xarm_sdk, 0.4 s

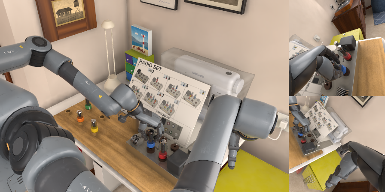R 438 -499 330, 0 0 -100, 96 29 0, 96, tips 17 -13 122, 29 106 123, 6 107 125, -18 107 121. L 521 -175 135, 0 0 -100, -53 85 0, 22, tips 17 -26 123, 25 -64 124, 6 -64 124, -14 -42 56. Camera -138 -598 874, 68 47 -56, 56 -83 -1
right.set_servo_cartesian([437.5, -499.3, 330.3, 179.9, 0.0, 107.0])
right.set_gripper_position(850)
right.move_thumb(16.8, -12.7, 121.9)
right.move_index(29.1, 106.0, 123.5)
right.move_middle(5.6, 107.0, 124.6)
right.move_ring(-18.0, 106.8, 121.1)
left.set_servo_cartesian([521.3, -174.9, 135.1, 180.0, -0.2, -148.1])
left.set_gripper_position(195)
left.move_thumb(16.9, -25.5, 122.9)
left.move_index(25.1, -64.5, 124.4)
left.move_middle(5.6, -63.6, 124.3)
left.move_ring(-13.5, -42.3, 56.3)

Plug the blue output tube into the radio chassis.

left.set_servo_cartesian([521.4, -174.7, 123.1, 180.1, -0.1, -148.1])
left.set_gripper_position(66)
left.move_thumb(20.0, -55.3, 112.5)
left.move_index(24.1, -48.4, 119.0)
left.move_middle(5.6, -48.5, 118.0)
left.move_ring(-13.4, -42.4, 56.2)
